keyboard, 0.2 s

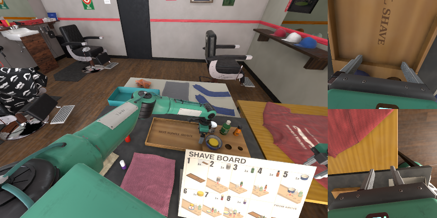R 646 558 234, 0 100 0, -6 0 -100, 45. L 239 672 511, -1 100 0, 17 0 98, 110. Base. Head 27 41. Camera 697, 0 66 75, 100 0 0

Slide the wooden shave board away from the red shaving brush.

L> d18 s10 q1
